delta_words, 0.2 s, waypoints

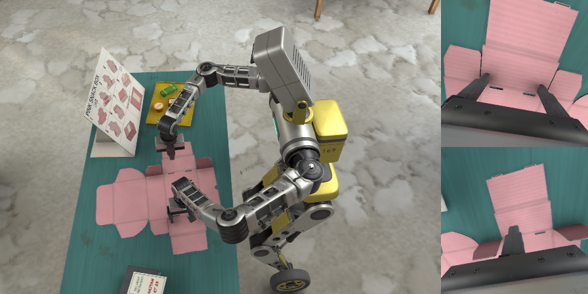R -215 1363 1041, -2 100 6, 99 1 16, 0. L -144 1407 780, 0 100 0, -99 0 -17, 101. Base. Camera 1422, -1 78 62, 100 1 0

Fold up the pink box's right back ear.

R right 5 down 5 away 54 tipright 1 L down 14 away 1 tipaway 0 close 1 B500500500
